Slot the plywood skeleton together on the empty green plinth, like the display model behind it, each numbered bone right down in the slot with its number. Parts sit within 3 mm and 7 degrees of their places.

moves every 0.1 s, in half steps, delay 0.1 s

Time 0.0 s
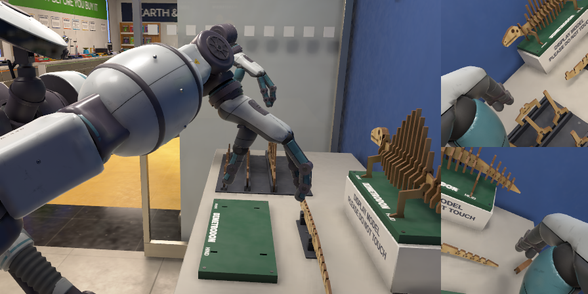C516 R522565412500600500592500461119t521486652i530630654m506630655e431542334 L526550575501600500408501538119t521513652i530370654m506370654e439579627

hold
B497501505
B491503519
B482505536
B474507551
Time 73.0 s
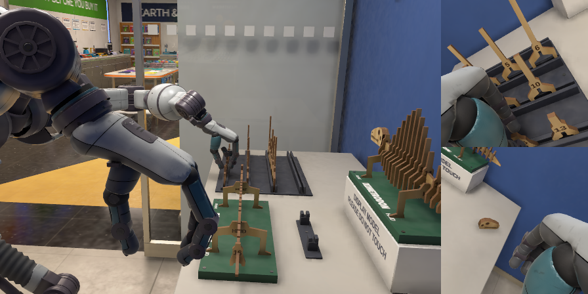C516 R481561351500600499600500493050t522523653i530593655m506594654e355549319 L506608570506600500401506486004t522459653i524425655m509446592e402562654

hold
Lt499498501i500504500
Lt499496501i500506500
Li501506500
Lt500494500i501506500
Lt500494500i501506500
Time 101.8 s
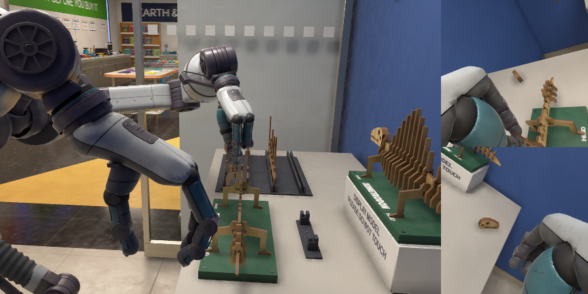C516 R481561351500600499600500493050t522523653i530593655m506594654e355550319 L510566460503600493455507589000t521454653i525433655m509444579e466549593

L506512396498536499500t502491497
L505524398498536499500
L504536406498530499500e521520413
L503552423498520499500
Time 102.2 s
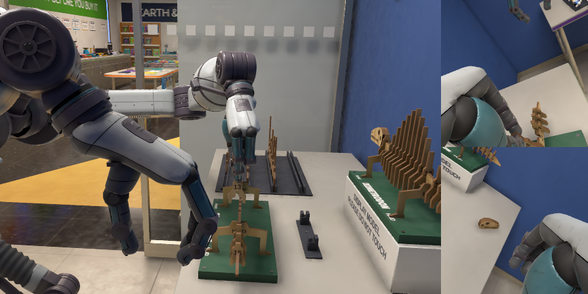C516 R481561351500600499600500493050t522523653i530593655m506594654e355549319 L511570437501600492481508598000t521454653i525433655m509444579e473553571

L502554451498512499500
L501546478
L502528496
L500514500
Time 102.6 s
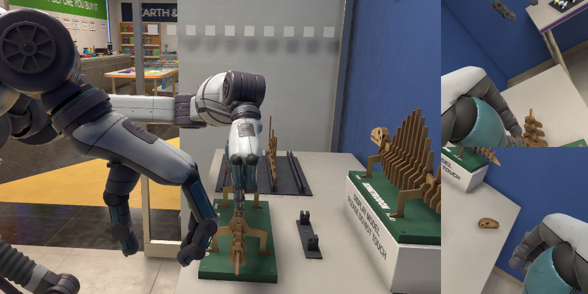C516 R481561351500600499600500493050t522523653i530593655m506594654e355549319 L511579428500600492489508599000t522454653i525433655m509444579e475558560

hold
hold
hold
hold
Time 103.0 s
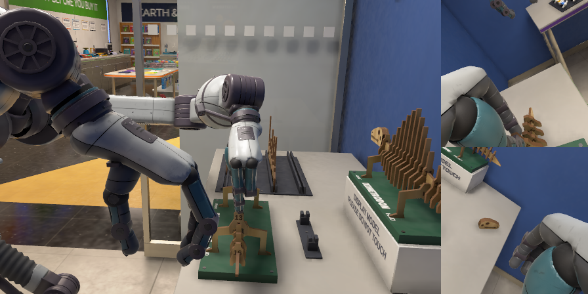C516 R481561351500600499600500493050t522523653i530593655m506594654e355549319 L511581428500600491489509599000t522454653i525433655m509444579e475560561

hold
L501502503
L502506501500502500500
L502508501
L500508500
L500512500
